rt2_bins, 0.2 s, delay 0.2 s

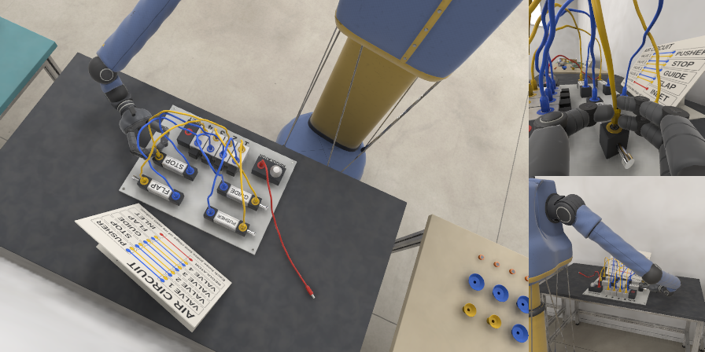R 708 -479 85, 37 93 -6, 93 -37 3, 3, tips 0 -15 158, 15 7 162, -15 13 161. Base. Camera 977 -19 1251, -33 -9 -94, -53 84 10

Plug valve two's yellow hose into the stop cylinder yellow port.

0 128 128 127 128 128 128 255 128 130 126 128 126 127 128 125 126 128 128 128
